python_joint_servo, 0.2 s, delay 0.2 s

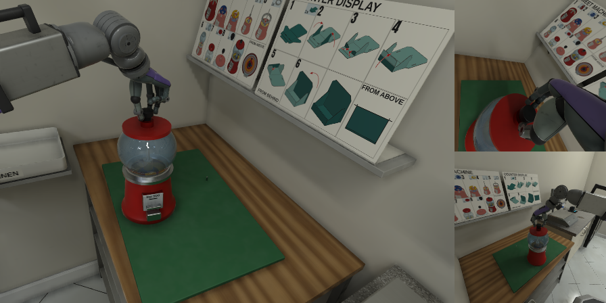R joints 12 102 91 14 -68 -25, 703 -78 327, 0 -1 -100, 98 20 -1, 36, tips 15 22 122, 24 73 123, 6 73 123, -8 31 78, -18 32 70. Torso joints 706. Base. Camera 203 -587 646, 76 40 -51, 52 -84 12
arm.servo_j([0.204, 1.787, 0.091, 0.247, -1.194, -0.428])
arm.gripper.move(0.036)
arm.move_thumb(0.015, 0.022, 0.122)
arm.move_index(0.024, 0.073, 0.123)
arm.move_middle(0.006, 0.073, 0.123)
arm.move_ring(-0.008, 0.031, 0.078)
arm.move_little(-0.018, 0.032, 0.070)
torso.move(0.706)
base.move(0.000, 0.000, 0.000)

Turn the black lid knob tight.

arm.servo_j([0.280, 1.769, 0.143, 0.568, -1.463, -1.083])
arm.gripper.move(0.037)
arm.move_ring(-0.009, 0.031, 0.077)
arm.move_little(-0.018, 0.032, 0.071)
